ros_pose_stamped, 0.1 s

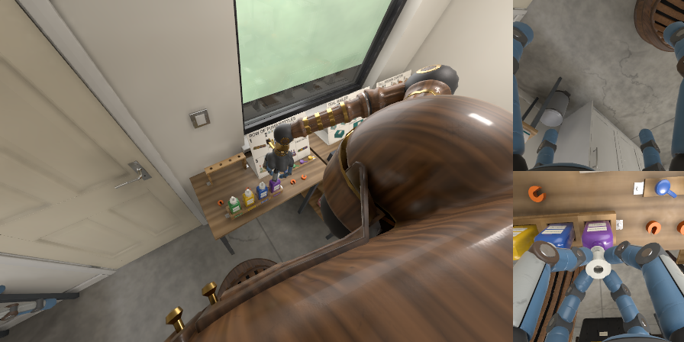R 437 -410 991, 0 0 -100, -80 -60 0, 27, tips 0 -24 178, 24 0 179, -1 23 179, -23 -1 179. L 366 515 1194, 0 0 -100, 0 -100 0, 195, tips 0 110 179, 110 0 179, 0 -110 179, -110 0 179. Base. Head -35 55. Camera 93 -41 1734, 47 -33 -82, -57 -82 0
right_pose: {position: {x: 0.4369, y: -0.4103, z: 0.9913}, orientation: {x: -0.894, y: 0.448, z: -0.001, w: 0.001}}
right_gripper: {position: 0.0267}
right_thumb: {thumb_x: 0.0000, thumb_y: -0.0238, thumb_z: 0.1784}
right_index: {index_x: 0.0237, index_y: -0.0001, index_z: 0.1788}
right_middle: {middle_x: -0.0007, middle_y: 0.0225, middle_z: 0.1791}
right_ring: {ring_x: -0.0229, ring_y: -0.0005, ring_z: 0.1787}
left_pose: {position: {x: 0.3657, y: 0.5147, z: 1.1939}, orientation: {x: 1.000, y: 0.000, z: -0.001, w: 0.001}}
left_gripper: {position: 0.1954}
left_thumb: {thumb_x: 0.0000, thumb_y: 0.1098, thumb_z: 0.1788}
left_index: {index_x: 0.1098, index_y: 0.0000, index_z: 0.1788}
left_middle: {middle_x: 0.0000, middle_y: -0.1098, middle_z: 0.1788}
left_ring: {ring_x: -0.1098, ring_y: 0.0000, ring_z: 0.1788}
base: {forward: 0.0000, left: 0.0000, turn_left: 0.000}
head: {pan: -0.607, tilt: 0.963}

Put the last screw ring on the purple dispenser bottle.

right_pose: {position: {x: 0.4372, y: -0.4096, z: 0.9727}, orientation: {x: -0.894, y: 0.448, z: -0.003, w: 0.002}}
right_gripper: {position: 0.0121}
right_thumb: {thumb_x: 0.0000, thumb_y: -0.0155, thumb_z: 0.1744}
right_index: {index_x: 0.0109, index_y: -0.0005, index_z: 0.1728}
right_middle: {middle_x: 0.0005, middle_y: 0.0100, middle_z: 0.1731}
right_ring: {ring_x: -0.0117, ring_y: -0.0010, ring_z: 0.1736}
left_pose: {position: {x: 0.3656, y: 0.5146, z: 1.1939}, orientation: {x: 1.000, y: 0.000, z: 0.000, w: 0.001}}
base: {forward: 0.0001, left: -0.0001, turn_left: 0.000}
